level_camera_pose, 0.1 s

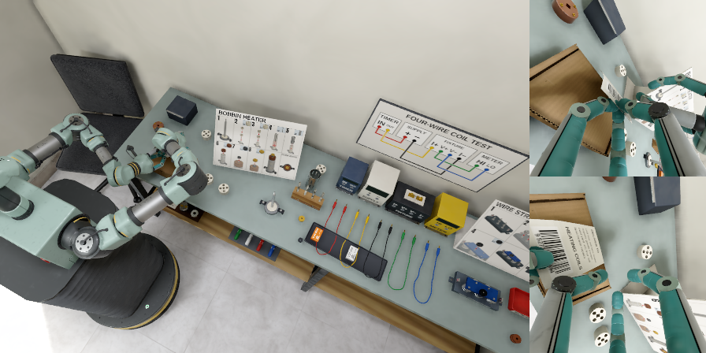R -321 1278 809, 7 88 46, 91 -25 33, 33, tips 0 -25 146, 21 12 147, -21 12 147. L -410 1295 765, 52 46 72, 21 -89 42, 0, tips 0 10 144, 6 -2 143, -4 -1 144. Base. Camera 1442, 4 89 46, 100 -5 0
R420819452507588546591475533033t500500500i500500500m500500500 L398824441552546572521411542000t500500500i500500500m500500500 B500500500

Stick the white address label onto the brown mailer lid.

R420819452507588546591475533034 L398824441552546572521412542011t500485491i481510486m523512482
